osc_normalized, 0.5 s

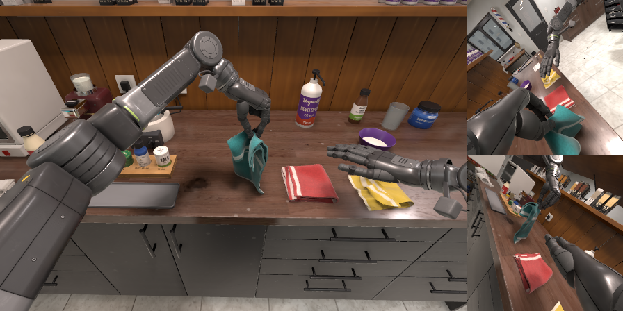R 459 -305 1034, 27 24 -93, 70 62 37, 30, tips 56 104 74, 27 143 96, 4 153 102, -17 145 97, -40 123 85. L 563 -58 1124, 0 -9 -100, 1 100 -9, 0, tips 21 -36 125, 23 -54 126, 6 -47 124, -10 -43 56, -22 -42 51. Base. Head 0 39. Camera 84 -3 1443, 77 0 -64, 0 -100 0

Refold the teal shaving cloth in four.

[0.000, 0.000, 0.000, 0.000, 0.000, 0.000, 0.39, 0.000, 0.000, 0.000, 0.000, 0.000, 0.000, 0.000, 0.000, 0.000, 0.000, 0.000, 0.000, 0.000, 0.000, 0.000, -0.004, 0.295, -0.216, 0.014, -0.002, 0.002, 1.00, 0.000, 0.000, 0.000, 0.000, 0.000, 0.000, 0.000, 0.000, 0.000, 0.000, 0.000, 0.000, 0.000, 0.000, 0.000, 0.000, 0.000, 0.000, 0.000, 0.000]
